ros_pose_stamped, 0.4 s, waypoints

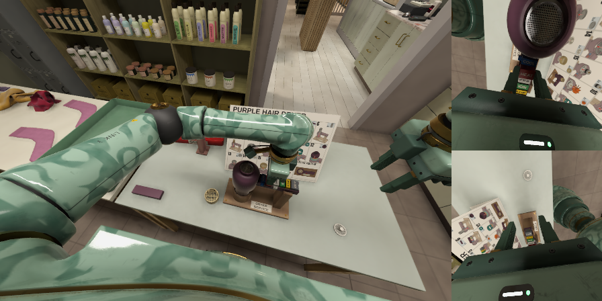R 357 -303 335, -1 1 -100, -100 2 1, 48. L 384 -79 198, 0 -1 -100, 100 -3 0, 29. Base. Head 12 52. Camera 121 15 642, 60 13 -79, 21 -98 0
right_pose: {position: {x: 0.3571, y: -0.3028, z: 0.3351}, orientation: {x: 0.701, y: -0.713, z: -0.009, w: 0.000}}
right_gripper: {position: 0.0482}
left_pose: {position: {x: 0.3839, y: -0.0794, z: 0.1977}, orientation: {x: 0.716, y: 0.698, z: -0.005, w: 0.002}}
left_gripper: {position: 0.0293}
base: {forward: 0.0000, left: 0.0000, turn_left: 0.000}
head: {pan: 0.210, tilt: 0.908}

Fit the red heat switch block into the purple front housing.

right_pose: {position: {x: 0.3570, y: -0.3029, z: 0.3351}, orientation: {x: 0.701, y: -0.713, z: -0.009, w: 0.000}}
left_pose: {position: {x: 0.3842, y: -0.0796, z: 0.1903}, orientation: {x: 0.716, y: 0.698, z: -0.005, w: 0.002}}
left_gripper: {position: 0.0195}
head: {pan: 0.208, tilt: 0.907}
